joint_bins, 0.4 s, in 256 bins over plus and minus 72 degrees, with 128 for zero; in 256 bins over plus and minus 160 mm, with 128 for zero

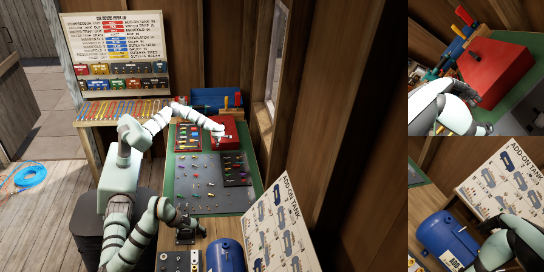R joints 3 95 58 117 138 -121 74, 387 -398 360, 0 0 -100, 100 0 0, 81, tips 13 -10 103, 18 89 104, 3 90 105. L joints 106 75 -106 86 -138 108 -92, 564 454 114, -4 0 -100, 0 -100 0, 35, tips 13 -16 105, 20 -63 105, 5 -63 105. Torso joints 162. Base. Camera 420 -1111 1359, 3 80 -60, 100 -6 -2

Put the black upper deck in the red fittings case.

128 128 128 128 128 128 128 255 128 128 128 128 128 128 128 128 128 129 97 130 101 132 134 127 110 128 128 128 128 128 128 128 128 128 128 128 128 128
